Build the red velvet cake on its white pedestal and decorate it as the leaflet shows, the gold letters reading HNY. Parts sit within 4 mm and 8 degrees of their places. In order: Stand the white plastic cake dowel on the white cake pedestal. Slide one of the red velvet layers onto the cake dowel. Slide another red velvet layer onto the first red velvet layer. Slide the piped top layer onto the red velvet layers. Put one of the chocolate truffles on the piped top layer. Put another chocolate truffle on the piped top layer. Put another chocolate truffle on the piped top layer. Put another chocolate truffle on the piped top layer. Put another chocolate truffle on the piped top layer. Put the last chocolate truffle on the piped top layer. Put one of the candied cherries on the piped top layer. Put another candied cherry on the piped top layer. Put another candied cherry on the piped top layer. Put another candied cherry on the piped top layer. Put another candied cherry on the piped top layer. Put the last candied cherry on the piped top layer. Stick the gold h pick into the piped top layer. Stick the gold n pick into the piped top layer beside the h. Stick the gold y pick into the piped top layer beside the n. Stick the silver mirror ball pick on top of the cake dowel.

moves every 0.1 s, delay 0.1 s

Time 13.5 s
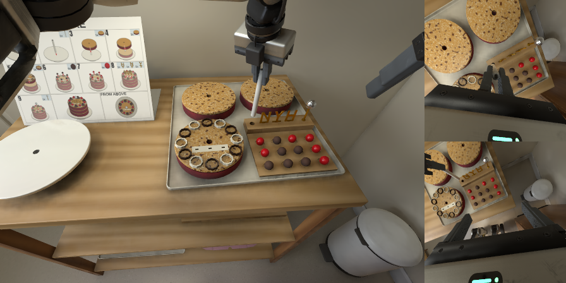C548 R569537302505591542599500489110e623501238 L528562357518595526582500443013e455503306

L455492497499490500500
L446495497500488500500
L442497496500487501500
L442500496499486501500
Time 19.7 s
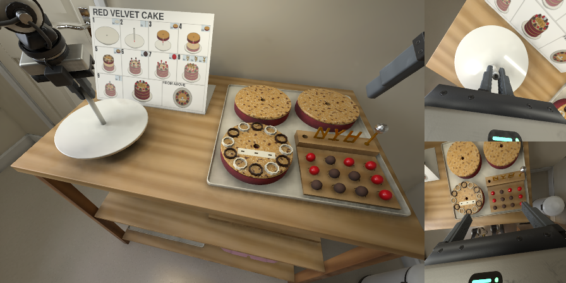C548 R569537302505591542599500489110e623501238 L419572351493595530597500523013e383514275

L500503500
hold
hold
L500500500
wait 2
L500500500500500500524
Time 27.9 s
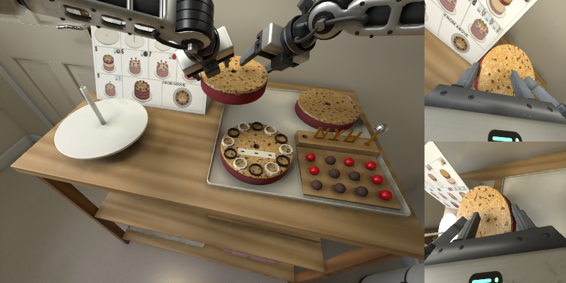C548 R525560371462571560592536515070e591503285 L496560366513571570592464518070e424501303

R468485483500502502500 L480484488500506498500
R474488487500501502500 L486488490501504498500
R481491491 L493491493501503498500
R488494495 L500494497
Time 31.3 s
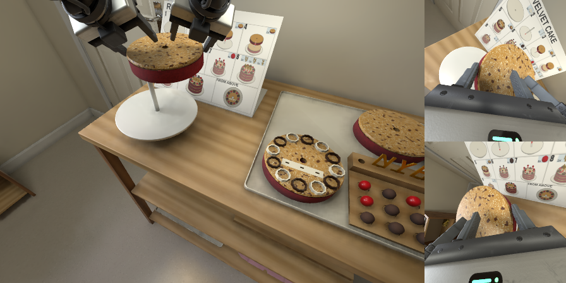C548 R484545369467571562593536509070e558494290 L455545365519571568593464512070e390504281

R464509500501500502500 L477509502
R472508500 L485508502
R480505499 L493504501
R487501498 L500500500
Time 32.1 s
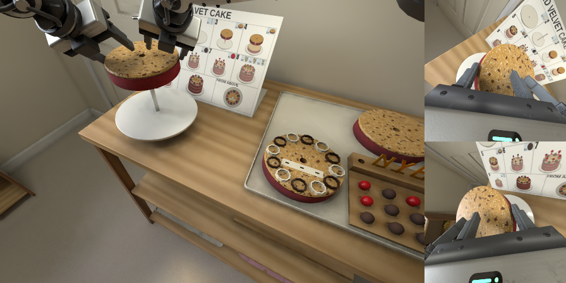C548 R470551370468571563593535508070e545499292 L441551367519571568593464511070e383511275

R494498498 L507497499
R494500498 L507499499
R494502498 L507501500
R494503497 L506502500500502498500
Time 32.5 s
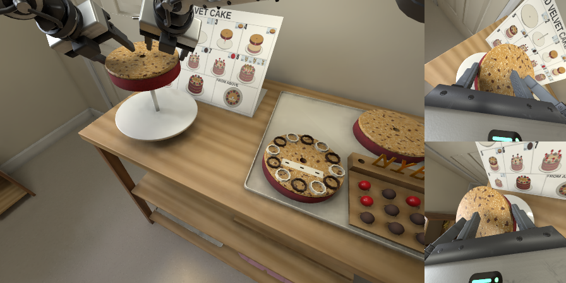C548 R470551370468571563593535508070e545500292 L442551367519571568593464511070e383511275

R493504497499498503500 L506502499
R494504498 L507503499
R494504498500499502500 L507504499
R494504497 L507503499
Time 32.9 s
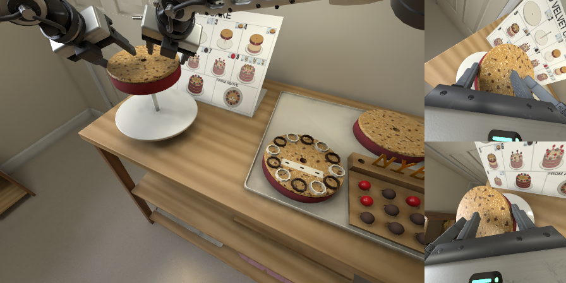C548 R471554370468571563593536508070e545501293 L442555367520571567593464511070e383512276

R493502497 L506501499
R493501497 L506499499
hold
hold
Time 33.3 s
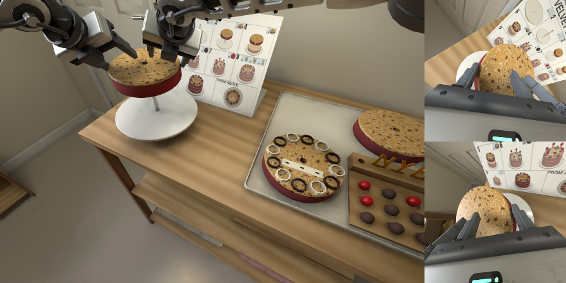C548 R471556370468571563593536508070e545501293 L442556367520571567593464511070e383513276

hold
R493502497 L506501500
R493506497 L506506500
R493514497 L506513499e500502501
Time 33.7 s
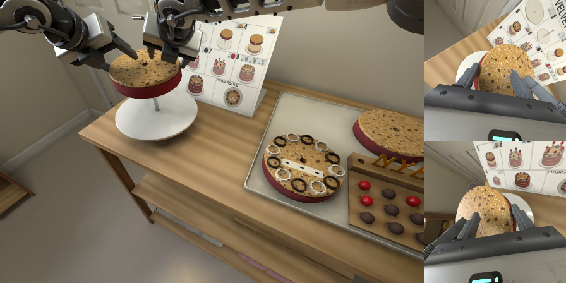C548 R470557370468571563593536507070e545501293 L442557367520571567593464511070e383513276

R493519498 L506518499e501501502
R493525497e499514505 L507523499e501505503
R494527498e500517506 L507526499
R494526498e500519506 L507526498
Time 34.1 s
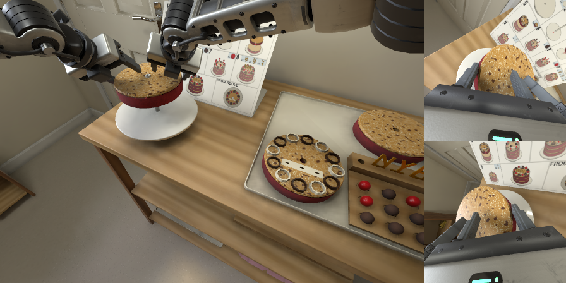C548 R470567370468571563593535508070e544505295 L442567367520571567593465511070e384514277

R493525497e501521506 L507524498e500515504
R493525497e499520505 L507523499
R493522498e499519504 L507521500
R494515497e502518504 L507514499
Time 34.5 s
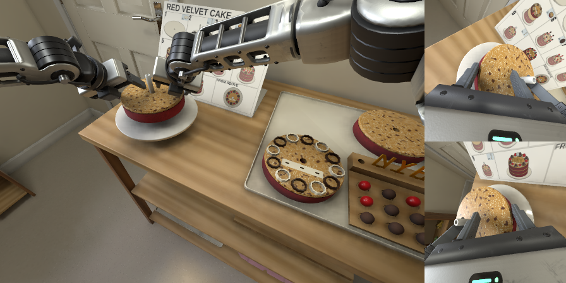C548 R470580370468571563593535508070e544516297 L442580367519571567593464511070e384521279

R494509497 L507508499
hold
hold
hold
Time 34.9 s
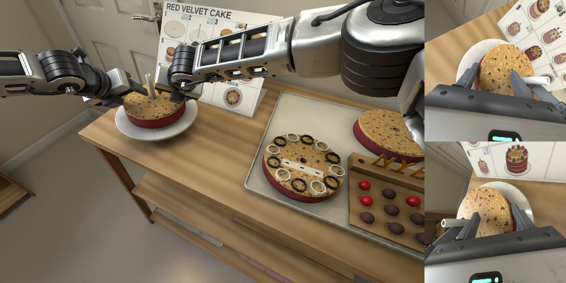C548 R471582370468571563593536508070e545519298 L442583367520571567593464511070e384522279

R493499497 L507497500
R493500498 L507498500
R494501498 L506500500
R495502498 L505500500
R498501499500499502500 L502500500501501499500
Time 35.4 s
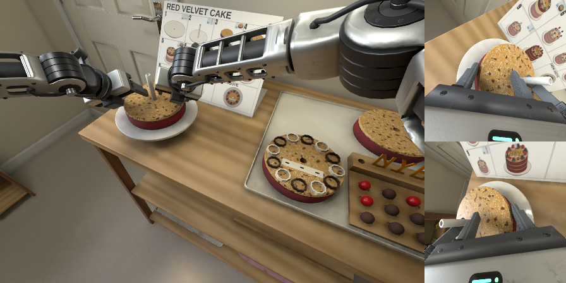C548 R470583370468571563593536508070e545519298 L442584367520571567593464511070e384522280

R501499500500500501500 L499499500500500500500
R505495501500500500500 L494495500
R508489502 L491489500
R509479502 L492480499
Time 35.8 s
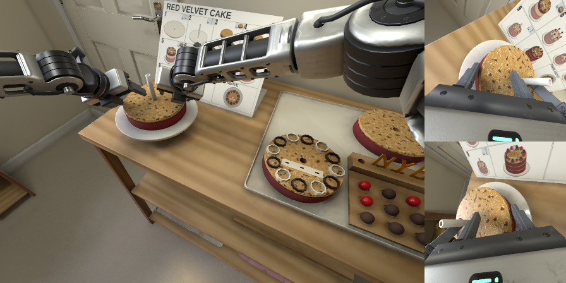C548 R472582371467571563593536508069e546519298 L440582367519571567593465511068e384522279

R510472501500501500500 L494474500
R514471499 L496476503
R521476498 L496483505
R531483498501500500500 L496491509
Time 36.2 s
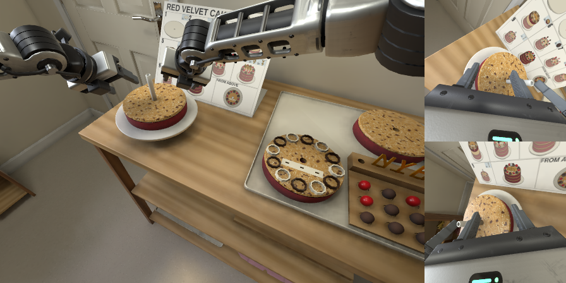C548 R479570370468571563593536507069e554511297 L437572368520571567593464511068e382520276

R540490497 L497495512
R548495498501500500500e542488492 L499498514501500500500e507494507
R554498499501500501500e544491489 L502498515
R557500502501500501500e545496487 L508495516501500500500
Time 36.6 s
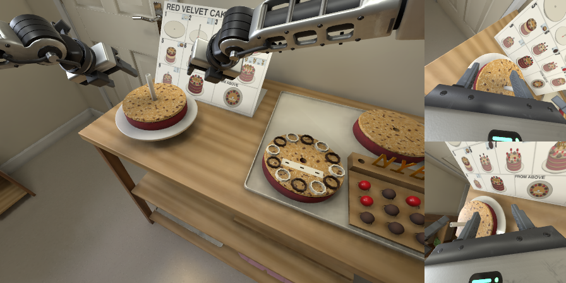C548 R499567370467569565593536508069e572505294 L436570374520571568593464510068e384518279

R558501506501501500500e542501486 L517492515501501500500
R558500510501501500500e538503486 L526489513
R556496514502500501500e534504485 L533486511501500500500
R555492518 L540484509502500500500
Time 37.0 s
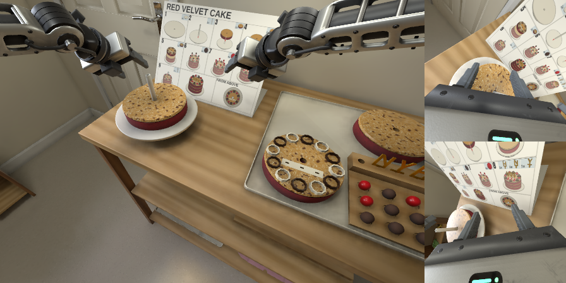C548 R525566374467567567593537508069e590506287 L447566380521570568593464509068e391514287

R554488521501501500500 L544484507
R552486523502501500500 L547485505501501500500
R551487526502500500500 L548486503e530489520
R550491530502500500500 L547490500e530488517
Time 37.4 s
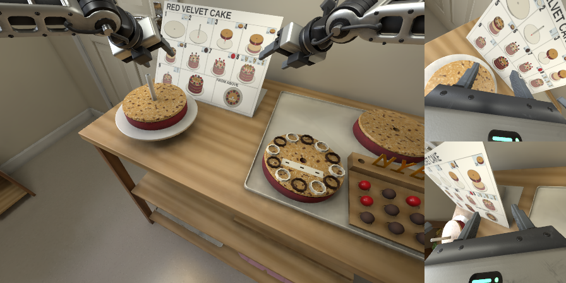C548 R545561382467566568592537508069e597510284 L465560382521569569593464508068e400511294

R546496533502500500500 L544494498501501500500e528492515
R539506534 L535503496e522498512
R531514533502500500500 L525511495501500499500e516502509
R520518525 L514513496501500499500
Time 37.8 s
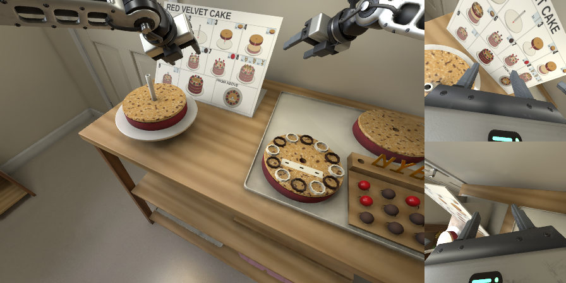C548 R565562398467564570592538509069e594524289 L483560381522568570593463507068e413508302

R510515515 L506511497
R503508507 L502506498
R500502503
hold
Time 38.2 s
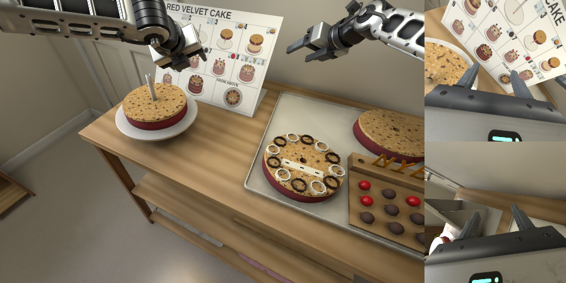C548 R568567402467563570592538509069e589529292 L485563380522568570593463506068e414509302

hold
B500500499
B500500492
B500500480
R502500499 B500500465
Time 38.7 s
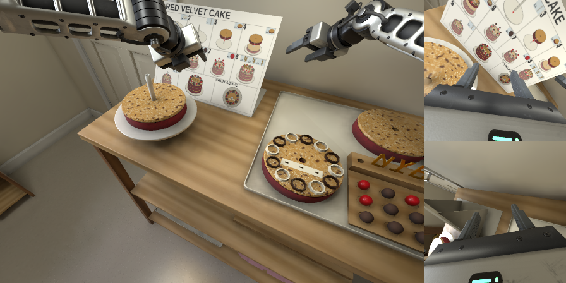C548 R568566403467563570592538509069e590529291 L485563380522568570593463506068e415509303

L502500499 B500500453
R502500500 B500500442
R501500500 L502500500 B500500434
R501500499500501500500 B500500430
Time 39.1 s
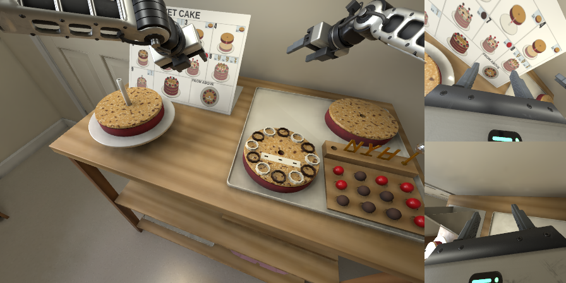C548 R569566402467563570592538509069e591529289 L485563380522568570593463506068e417509305

L501500500500501500500 B500500428
B500500429
R499500500 B500500434
B500500441
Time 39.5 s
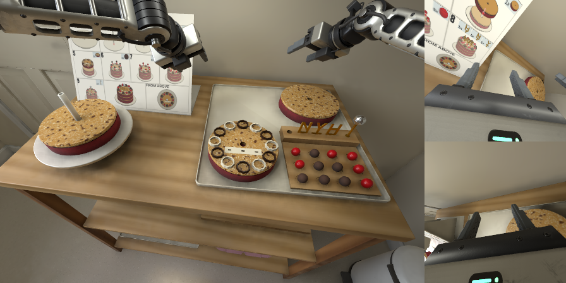C548 R569566402468563571592538508069e592528289 L486563380523568570593463506068e417510305

L499500500 B500500451
B500500463
R498500501 L498500500 B500500477
B500500491
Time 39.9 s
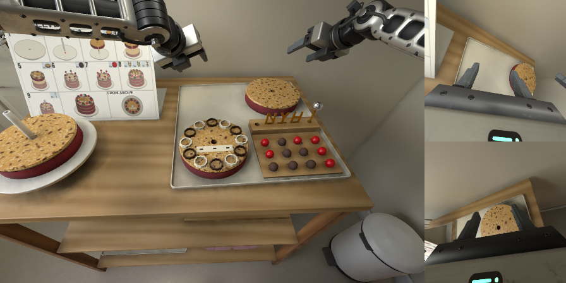C548 R569566402468563571592538508069e590528291 L485563380522568570593463506068e415510303

R497500501500499500500 L498500500500499500500
hold
hold
hold
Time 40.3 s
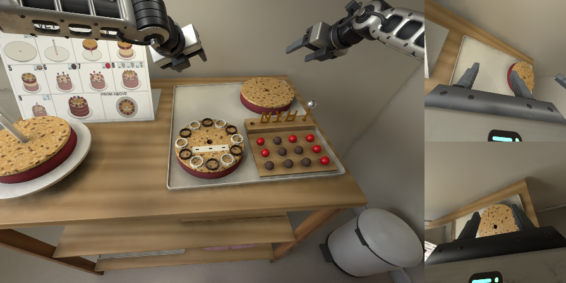C548 R568566403467563570592538509069e589529292 L485563380522568570593463507068e414510302

R500502500 L500502500
R499508500e500508500 L500509500e500508500
R500517500e500517500 L500517500e500517500
R500524500e500523500 L500523500e500523500
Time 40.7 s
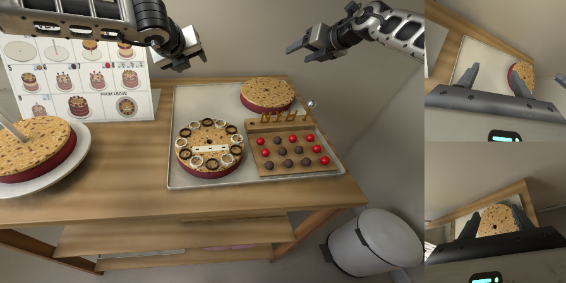C548 R568567403467563570592538509069e589530292 L485564380522568570593463506068e414511303

R500526500e500524500 L500526500e500524501
R500523500e500522500 L500524500e500522501
R500518500e500519500 L500519500e500519500
R500517500e500518500 L500517500e500518499
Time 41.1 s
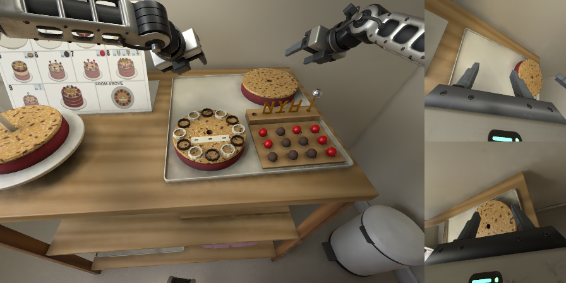C548 R568568403467563570592538509069e589531292 L485565380522568570593463506068e414512303

R500514500e500517500 L500514500e500517499
R500507500 L500507500e500510499
R500501500
hold
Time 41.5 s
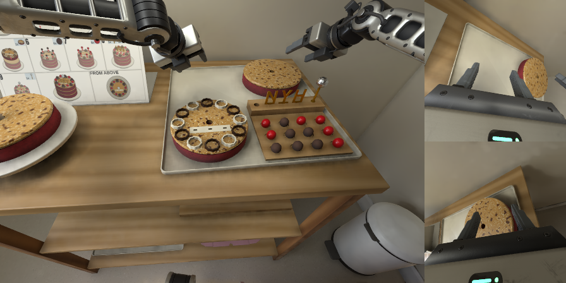C549 R568566402467563570592538509069e589529292 L485563380522568570593463506068e414509302

hold
hold
L506501502
L515501504
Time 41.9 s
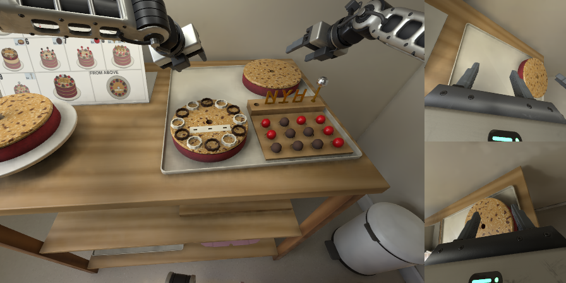C548 R568566403467563570592538509069e589529292 L485563380522568570593463507068e415509303

L527502508501500500500
R499500500 L537503510502501500500
L544503512
R499499501 L547503514502501500500e546505511
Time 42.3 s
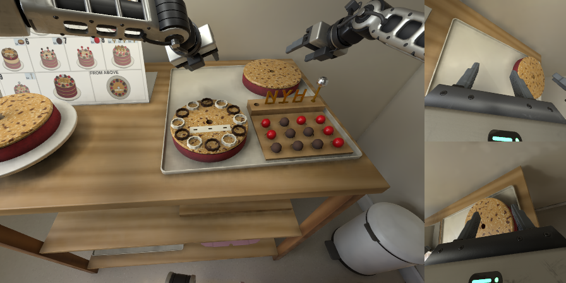C548 R568566403467563570592538509069e589529292 L496564383522567571593463505068e424511307

L549503514502501499500
R499500500 L548503513502501499500
L545503513502501500500
R499500500 L541502512502501500500
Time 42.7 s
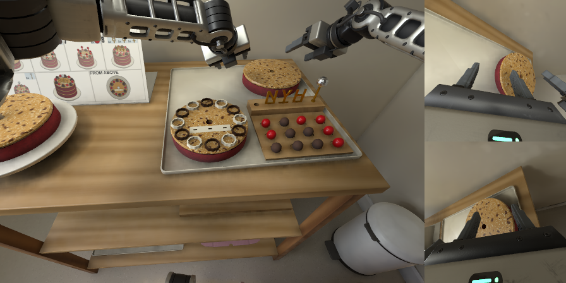C548 R567566403467563570592538509069e589529292 L517565389524565572593463503068e445515311

L530502508
R499500500 L519501505
L508500503
L502500501
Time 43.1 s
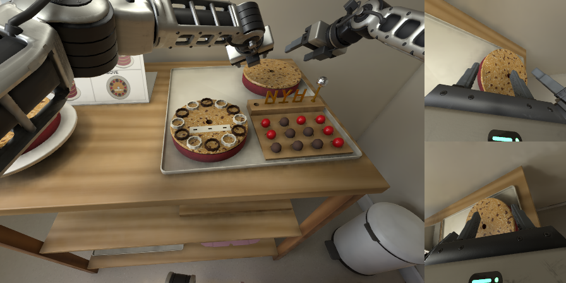C548 R567566403467563570592538509069e589529292 L530566393524564573593463502068e460520310

hold
hold
L500499500501500500500
L500500500
R500504500 L501504501
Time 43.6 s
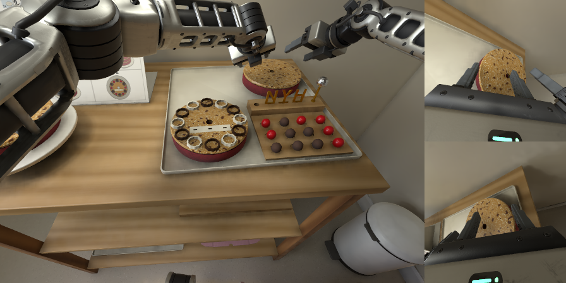C548 R567566403467563570592538509069e589529292 L531566393524563573593463502068e461520310

R499508501 L501508501
R499514501 L502514501
R499518500 L502518501
R498519500 L503519500
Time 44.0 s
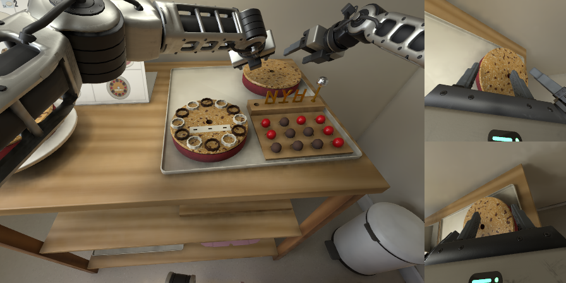C548 R567569403467563570592538509069e588530292 L531569394524563574593463502068e462522310

R497516500 L504516500
R495511499 L505511501
R493505498 L507505502
R492501498 L508502501
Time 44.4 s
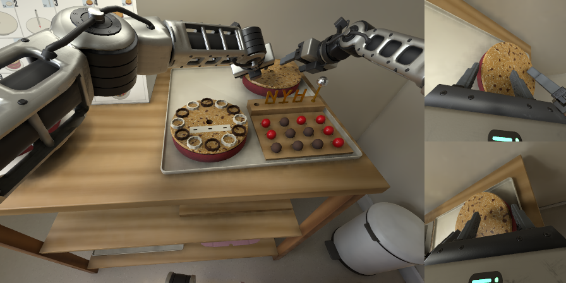C548 R565576403467563570592538509069e587534292 L533576394524563574593463502068e465527310

R491501498 L509500501
R490501499 L510500501
R489500499 L510500500500502498500
hold
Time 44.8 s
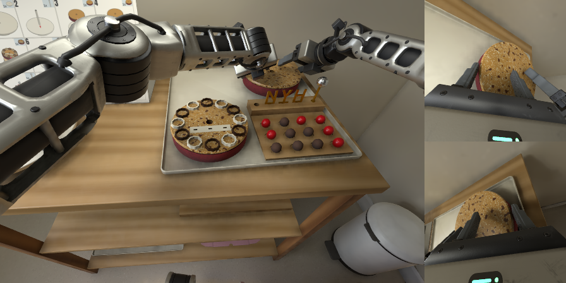C548 R565577403469563571593536508070e588533292 L535577395522564574593464503070e469529308

L509500499
R491499499 L508499498
R491497499 L508497498
R491495499 L507494498
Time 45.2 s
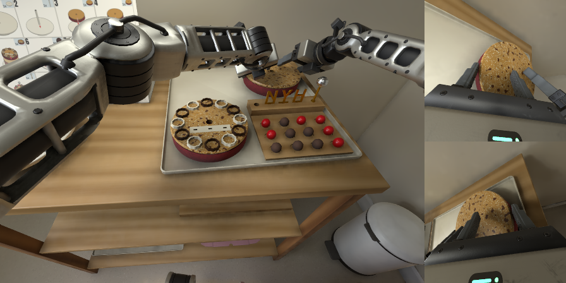C548 R564577402469563571593536508070e588533292 L535577395522564574593464503070e469529308

R492492499 L507492498
R492492498 L507491498
R492493499 L507493499
L506495499
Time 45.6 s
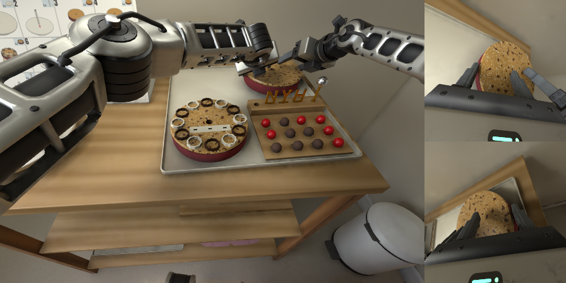C548 R564575402469563571593536508070e589532292 L535575395522564573593464503070e469528308

hold
hold
hold
R492494499 L507493498
R491489498 L507489498
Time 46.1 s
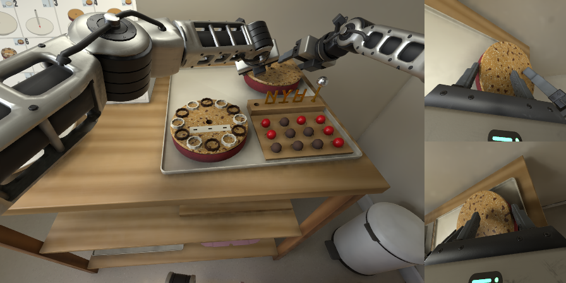C548 R564574402469563571593536508070e588531292 L535574395523564573593464503070e469528308

R488483497 L506482497
R485478495 L504477495
R478475491500499502500 L498474491
R472475486 L492474487501503498500e472474503
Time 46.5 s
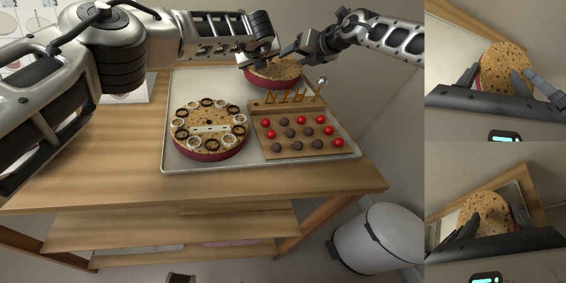C549 R563569402469563571593536508070e590528291 L534569395522564573593464503070e467524308

R467476484500499502500 L486475484
R466476482 L484476482500503497500
R465476481500499503500e501472494 L483476481500503497500
R465476481500499503500 L483475481501504497500
